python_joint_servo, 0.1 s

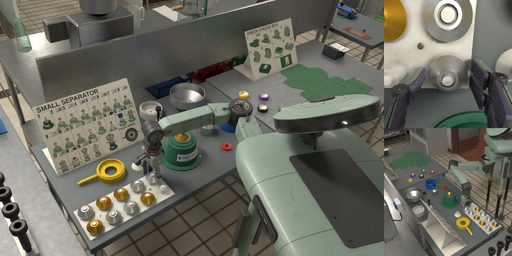R joints 7 100 -89 109 -80 88 -11, 545 350 33, 0 0 -100, 92 39 0, 66. Torso joints 607. Base. Camera -403 522 1130, 72 -25 -65, -26 -96 8
arm.servo_j([0.124, 1.742, -1.554, 1.897, -1.402, 1.535, -0.197])
arm.gripper.move(0.066)
torso.move(0.607)
base.move(0.000, 0.000, 0.000)

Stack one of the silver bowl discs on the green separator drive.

arm.servo_j([0.127, 1.742, -1.553, 1.901, -1.405, 1.532, -0.195])
